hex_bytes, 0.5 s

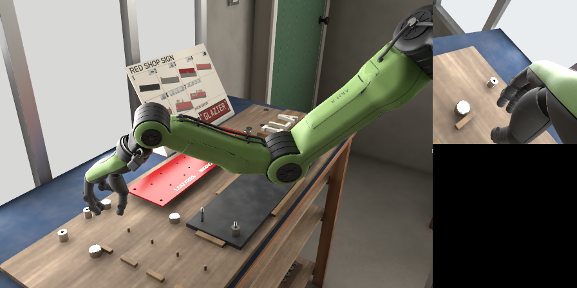R -222 484 649, 0 100 0, -98 0 20, 30, tips 15 24 125, 24 69 126, 6 69 125, -10 40 66. Base. Camera 579, 0 45 89, 100 -1 0

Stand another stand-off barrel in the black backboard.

800800800800800800AFE800800800800800800800800800800800800CCF7E8785
